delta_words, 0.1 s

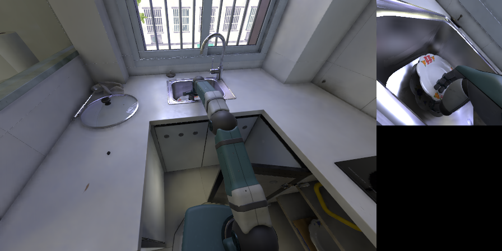R 28 564 763, 2 99 -10, -19 10 98, 27, tips 16 25 123, 23 66 125, 6 67 125. Base. Head 6 46. Camera 1272, 0 72 70, 100 0 0

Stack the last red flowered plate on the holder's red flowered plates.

R left 1 up 11 away 5 tipaway 2 close 18t500512498i499493498m500492497 B500500500 E499500
